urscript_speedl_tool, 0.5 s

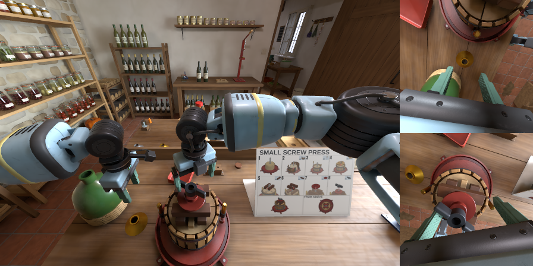R -14 371 273, 1 100 1, 89 -1 46, 106. L -221 396 252, -1 100 0, 0 0 -100, 55. Base. Camera 637, 0 56 83, 100 0 0

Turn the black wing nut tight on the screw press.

speedl(in_tool([-0.008, 0.130, 0.005, 0.00, 0.00, -0.20]), a=5) # right
rq_move(9) # right
speedl(in_tool([0.000, 0.000, 0.000, 0.00, 0.00, 0.00]), a=5) # left
rq_move(129) # left
set_base([0.000, 0.000, 0.000])
